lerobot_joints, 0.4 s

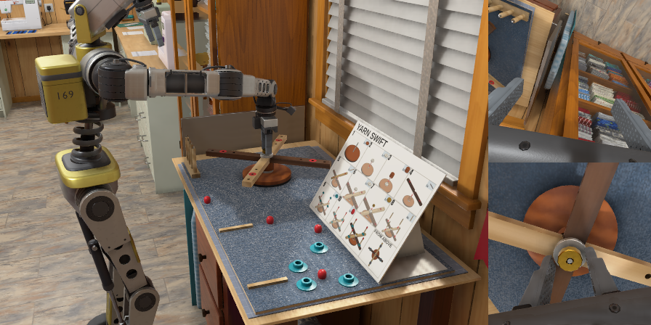R joints 84 15 -105 59 -86 73 56, 554 -101 116, 1 0 -100, -21 -98 0, 38. L joints 144 81 -103 122 -71 108 -136, 324 340 437, 26 0 -97, 0 100 0, 110. Torso joints 476. Base. Camera -227 -1614 778, 38 84 -39, 90 -43 -2
{"right_j1.pos": 84.5, "right_j2.pos": 14.8, "right_j3.pos": -104.8, "right_j4.pos": 58.9, "right_j5.pos": -86.3, "right_j6.pos": 73.1, "right_j7.pos": 56.3, "right_grip.pos": 35, "left_j1.pos": 144.2, "left_j2.pos": 80.8, "left_j3.pos": -103.1, "left_j4.pos": 121.9, "left_j5.pos": -70.6, "left_j6.pos": 108.3, "left_j7.pos": -136.4, "left_grip.pos": 100, "t1.pos": 476.1, "forward.pos": 0.0, "left.pos": 0.0, "turn_left.pos": 0.0}

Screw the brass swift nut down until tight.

{"right_j1.pos": 84.5, "right_j2.pos": 14.8, "right_j3.pos": -104.9, "right_j4.pos": 58.9, "right_j5.pos": -86.3, "right_j6.pos": 73.1, "right_j7.pos": 56.3, "right_grip.pos": 0, "left_j1.pos": 144.2, "left_j2.pos": 80.8, "left_j3.pos": -103.1, "left_j4.pos": 121.9, "left_j5.pos": -70.6, "left_j6.pos": 108.3, "left_j7.pos": -136.4, "left_grip.pos": 100, "t1.pos": 476.1, "forward.pos": -0.1, "left.pos": 0.0, "turn_left.pos": 0.0}
